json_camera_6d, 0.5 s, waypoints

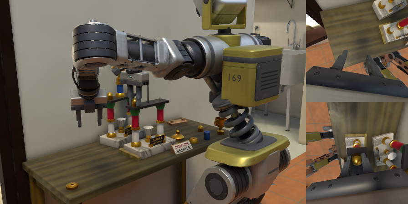R -72 1 1327, 1 97 23, -80 -13 58, 26. L -210 67 1111, -9 78 62, 97 -6 22, 54. Base. Camera 532, -1 -97 -24
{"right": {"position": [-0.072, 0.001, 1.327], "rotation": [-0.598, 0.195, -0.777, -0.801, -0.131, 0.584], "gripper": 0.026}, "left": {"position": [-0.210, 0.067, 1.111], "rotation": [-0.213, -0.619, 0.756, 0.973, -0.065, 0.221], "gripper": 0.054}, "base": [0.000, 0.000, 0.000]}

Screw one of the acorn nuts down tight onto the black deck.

{"right": {"position": [-0.072, 0.001, 1.327], "rotation": [-0.988, -0.025, 0.152, 0.153, -0.235, 0.960], "gripper": 0.000}, "left": {"position": [-0.210, 0.066, 1.112], "rotation": [-0.212, -0.619, 0.756, 0.973, -0.065, 0.221], "gripper": 0.054}, "base": [0.000, 0.000, 0.000]}
